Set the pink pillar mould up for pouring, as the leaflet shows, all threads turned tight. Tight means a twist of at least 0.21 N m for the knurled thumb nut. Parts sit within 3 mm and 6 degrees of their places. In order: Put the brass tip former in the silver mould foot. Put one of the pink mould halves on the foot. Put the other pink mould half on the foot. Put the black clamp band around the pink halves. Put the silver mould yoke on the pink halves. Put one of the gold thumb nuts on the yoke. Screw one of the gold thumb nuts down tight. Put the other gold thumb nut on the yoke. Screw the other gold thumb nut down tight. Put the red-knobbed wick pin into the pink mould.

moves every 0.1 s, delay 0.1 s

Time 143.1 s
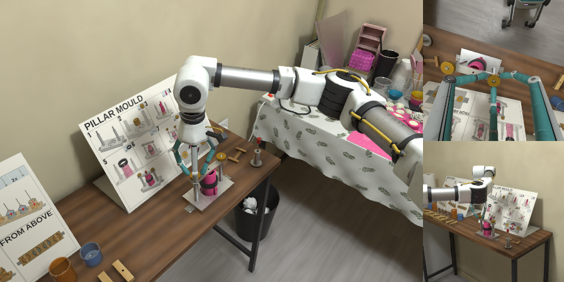C541 R493666408500600500429500430034t500476699i520512699m479512700e582601411

R500498498501429500500
R501499498500429500500
R501499498500428500500
R501499498500428500500
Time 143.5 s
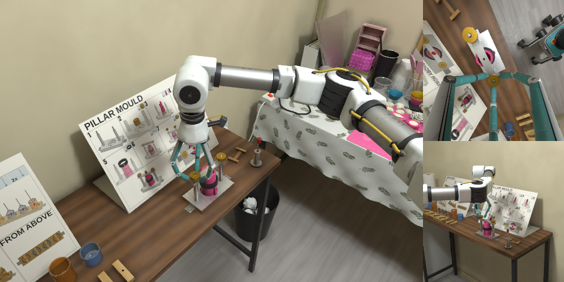C541 R493666408500600500505500400034t500476699i520512699m479512700e582601411

R500498498501429500500e499498500
R500498498501429500500
R500498498500429500500
R501499499500428500500
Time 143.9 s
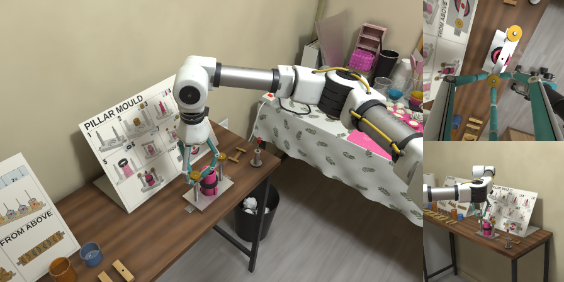C541 R493666408500600500578500438034t500476699i520512699m479512700e582600411

R501499499500429500500
R501499499500429500500
R501498498500429500500e500498500
R501498498500428500500
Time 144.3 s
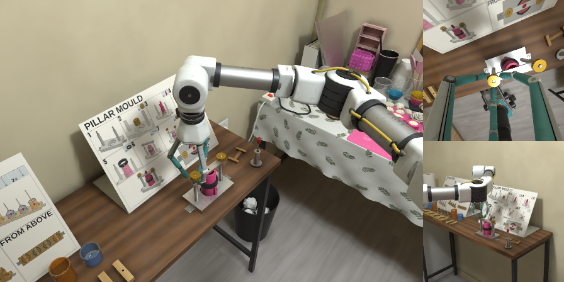C541 R493666408500600500598500517034t500476699i520512699m479512700e582600411

R501498499500428500500
R501498499500429500500
R501498499500429500500
R501498499500429500500
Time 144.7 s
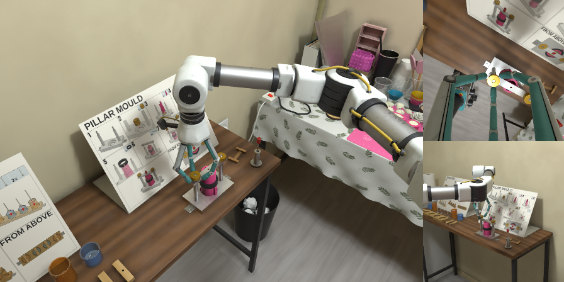C541 R493666408500600500552500585034t500476699i520512699m479512700e582599411

R501498498500429500500
R500499499500429500500e500497500
R500499498500429500500
R500498499500428500500
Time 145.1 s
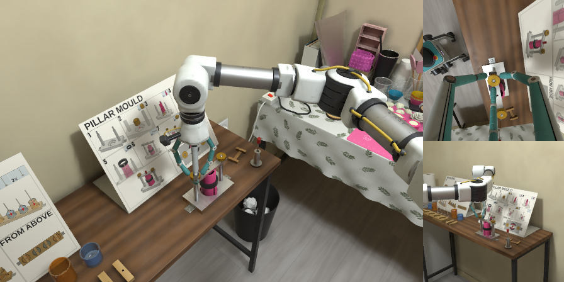C541 R493666408500600500470500596034t500476699i520512699m479512700e582599411

R501498498500428500500
R500498499500432500500
R500499498500452500500
R500499498
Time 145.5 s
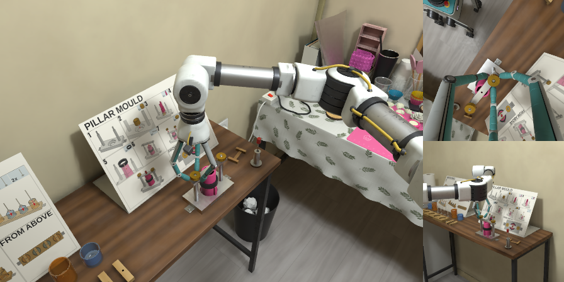C541 R493666408500600500410500543034t500476699i520512699m479512700e582599411

hold
hold
R501498499500500500500
hold
hold
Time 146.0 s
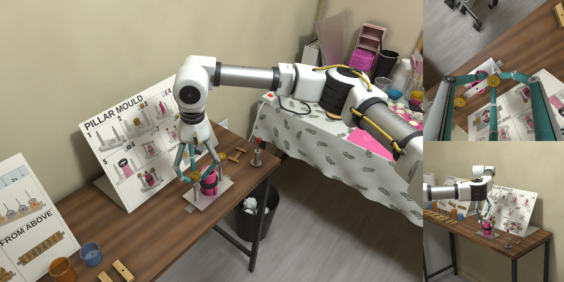C541 R493666408500600500405500531034t500476699i520512699m479512700e582599411

Rt500502500i498499500m503499500
Rt500504500i496498500m505497500
hold
Rt500504500i496498500m504497500
Rt500504500i501500500m500500499
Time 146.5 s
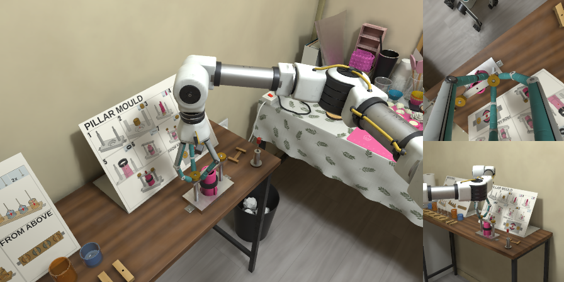C541 R493666408500600500405500531025t500481699i517509699m484509699e582599411

Rt500503499i496498499m505497498
Rt500508497i488493496m513492495
Rt500513495i480489492m520488492
R500499498500502500500t500514495i480489492m520488492
R500498498500512500500
R500498498500525500500
R500498498500543500500
R501498498500558500500
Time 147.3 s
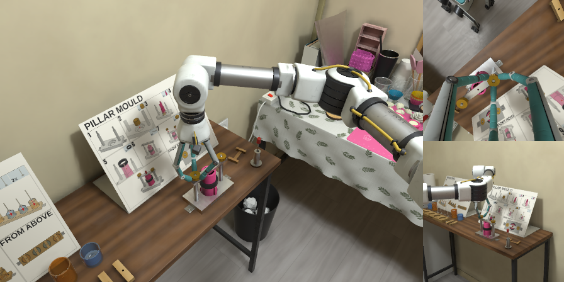C541 R493666408500600500412500547024t500482698i516509699m484509699e582599411

R501498498500567500500
R500498498500570500500e500499500
R500498498500571500500
R500498499501571500500
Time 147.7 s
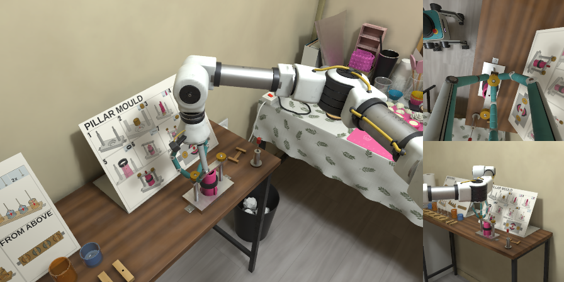C541 R493666408500600500470500595024t500482698i516509699m484509699e582599411

R500499499501572500500
R500499499500572500500
R501498499500572501500
R501498499500571501500
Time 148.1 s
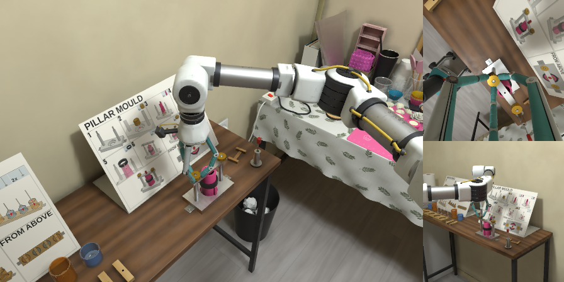C541 R493666408500600500552500585024t500482698i516509699m484509699e582600411

R501498499501571500500
R500498499500571500500e499500500
R500498498500572500500
R501498499500572500500
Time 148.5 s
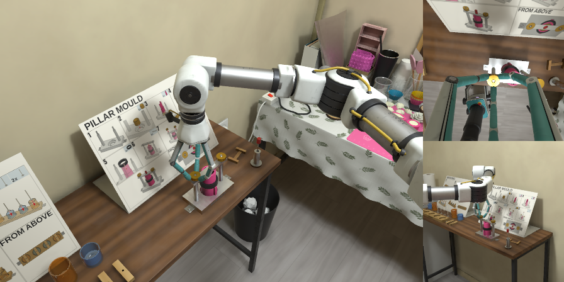C541 R493666408500600500598500518024t500482698i516509699m484509699e582600411

R501498499500572500500
R501499499500571500500
R501499498500571500500
R501498498500571500500e499501500
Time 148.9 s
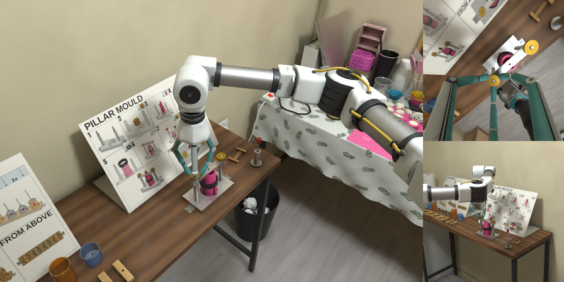C541 R493666408500600500578500438024t500482698i516509699m484509699e582601411

R501498498500571500500
R501498498500572500500i480491493
R501498498500572500500
R501498498500572500500
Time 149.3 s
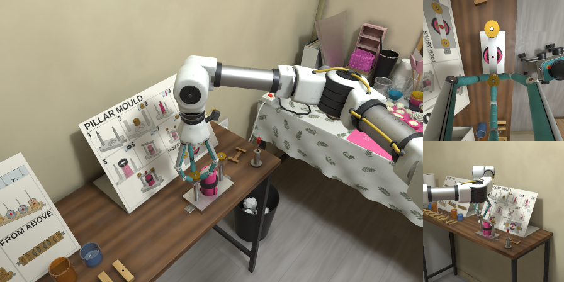C541 R493666408500600500505500400024t500482698i516509699m484509699e582601411

R500499498500571500500e499500500
R500498498500571500500
R500498498500571500500
R500498499500568500500
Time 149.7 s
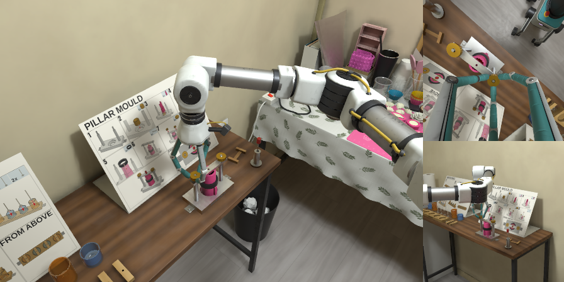C541 R493666408500600500429500430024t500482698i516510699m484509699e582601411

R500498499500548500500
R501498498500525500500
R501498498500508500500
hold
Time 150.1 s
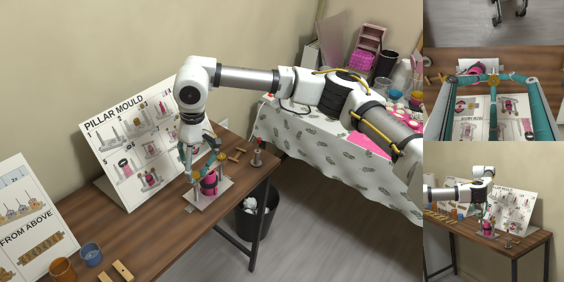C541 R493666408500600500403500475024t500482698i516510699m484509699e582601411

hold
Rt500510497i485492495m515492495
Rt500503499i495497498m505497498
Rt500499500i501500500m499500500
Rt500499500i501501500m499501500
Rt500498500i502501500m499501500
Rt500498500m499501500
R500499499
Rt500501500
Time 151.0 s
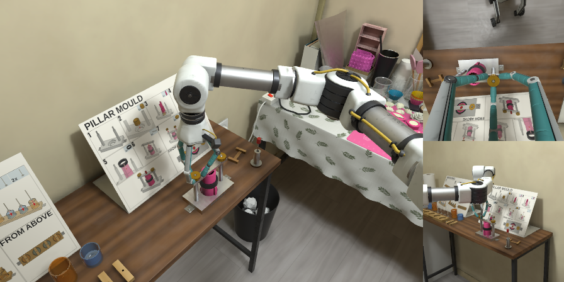C541 R493666408500600500403500476030t500478698i518511699m481511699e582601411

R500499499500498500500t500499500i502501500m498501500
R501499499500488500500t500498501
R501499498500475500500
R501498498500457500500
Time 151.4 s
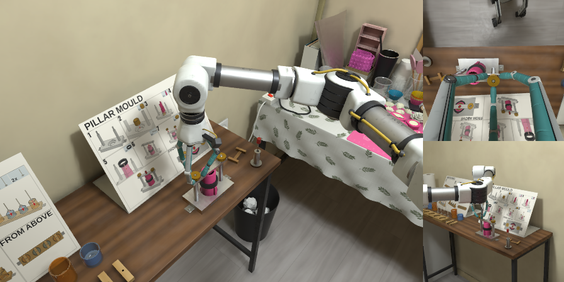C541 R493666408500600500407500464034t500477699i520512699m479512699e582601411

R500498498500443500500
R500498499500433500500
R500499499500430500500t500499500i501500500e501497500
R501499499500429500500
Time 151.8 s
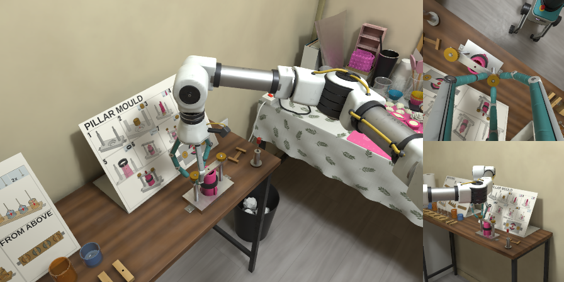C541 R493666408500600500454500411034t500476699i520512699m479512699e582601411

R501498499501429500500
R501498499501428500500
R500499499500428500500
R500499498500429500500
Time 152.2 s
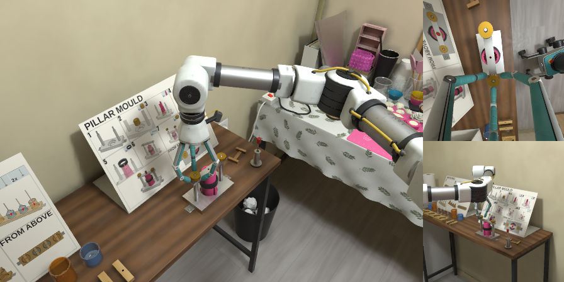C541 R493666408500600500536500407035t500476699i521512699m479512699e582600411

R500499498500429500500
R501498498500429501500
R501498499500428500500
R501498499500429500500
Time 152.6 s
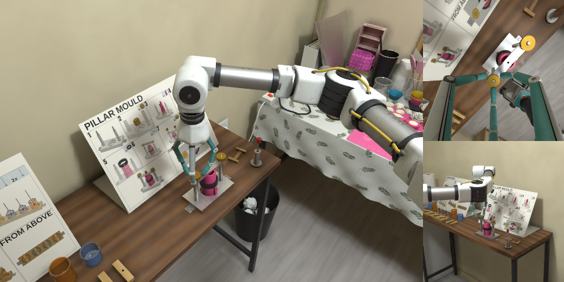C541 R493666408500600500594500465035t500476699i521512699m479512699e582600411

R500499498500429500500e499498500
R500499498500429500500
R501498499500428500500
R501498499500428500500
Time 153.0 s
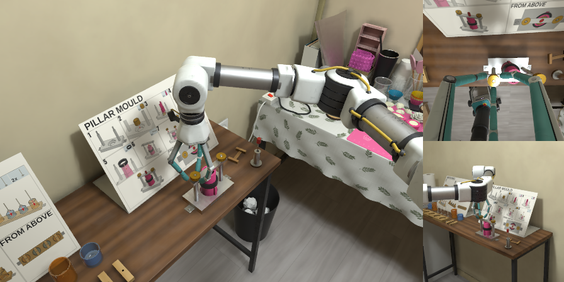C541 R493666408500600500588500548035t500476699i521512699m479512699e582600411

R501498499500429500500
R501499498500429500500
R500499498500429500500
R500499498500429500500e500497500
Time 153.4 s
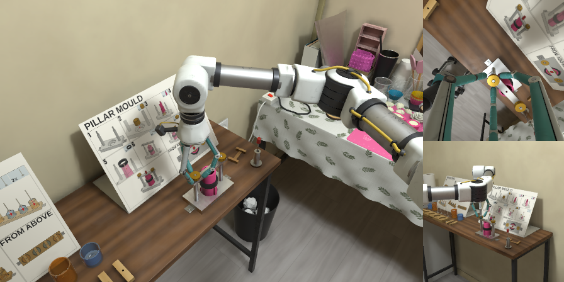C541 R493666408500600500523500597035t500476699i521512699m479512699e582600411

R500498499500429500500
R501498499500429500500
R501498499500428500500
R501499498500428500500
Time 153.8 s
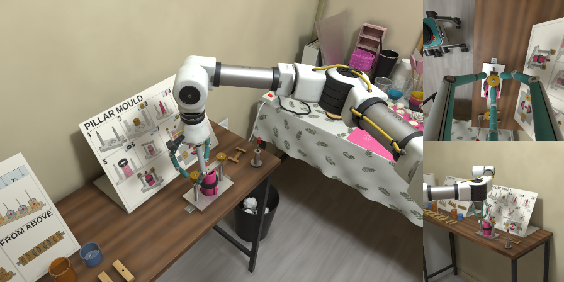C541 R493666408500600500442500581035t500476699i521512699m479512699e582599411

R500499498500432500500
R500499498500452500500
hold
R500498499500492500500
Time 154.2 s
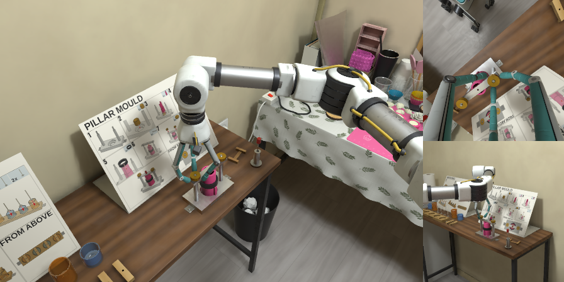C541 R493666408500600500405500532035t500476699i521512699m479512699e582599411

hold
hold
Rt500503500i498499500m502499500
Rt500505500i496498500m504498500
R501499498m504498500
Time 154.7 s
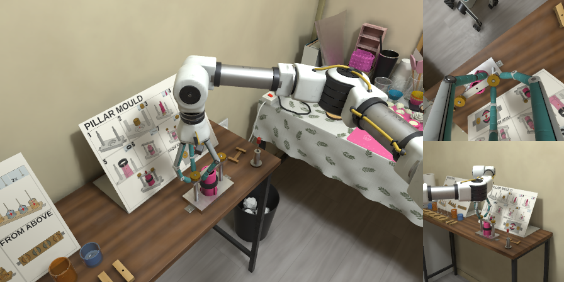C541 R493666408500600500405500531031t500478699i519511699m481511699e582599411

Rt500505500i497498500m504498500
Rt500499500i497498500m504498500
Rt500501500i500500501m501499500
Rt500507498i493496498m508495497
Rt500513496i485491494m515491494
R500499498500502500500t500517494i480488491m521488491
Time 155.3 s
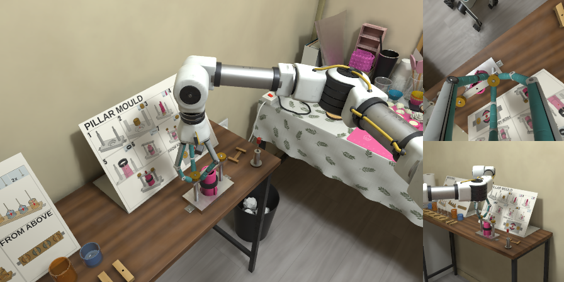C541 R493666408500600500405500531025t500482699i516510699m484510699e582599411

R500498498500512500500i481489492m520488492
R500498498500525500500t500512496i484491494m516490494
R500498498500543500500t500510497i487493496m513491495
R500498498500558500500
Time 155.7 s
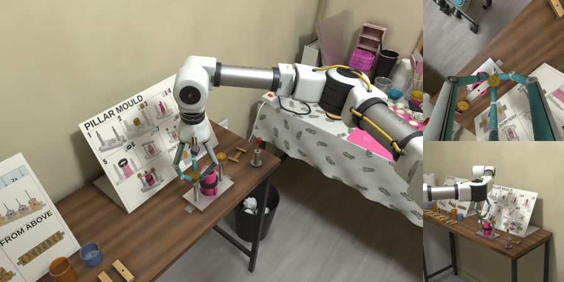C541 R493666408500600500415500553024t500482699i516509699m484510699e582599411

R501498498500567500500i487494496e500500500
R501498499500571500500
R500498499500571500500
R500498499500571500500t500512496i485492494m516490494
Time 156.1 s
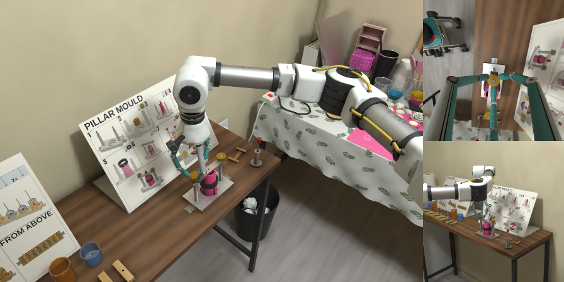C541 R493666408500600500480500598024t500482699i516510699m484510699e582599411

R500498498501571500500i484491494
R500498498501572500500
R501498499501572500500t500514496i482491494m519489493e502498501
R501498499500572501500t500515495i481490492m520488492
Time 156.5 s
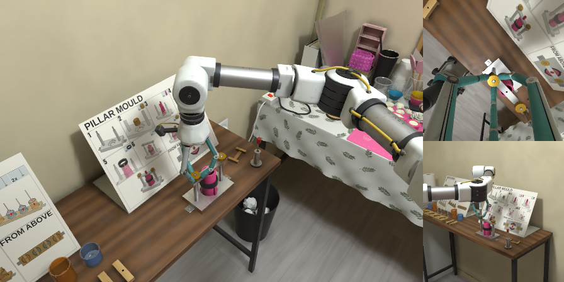C541 R493666408500600500561500580024t500482699i516510699m485510699e582600411

R501498499500571501500
R501498499500571500500t500513496i483491493m517489493
R501498499500571500500t500510497i487494495m513491495
R500498498500572500500i487494496
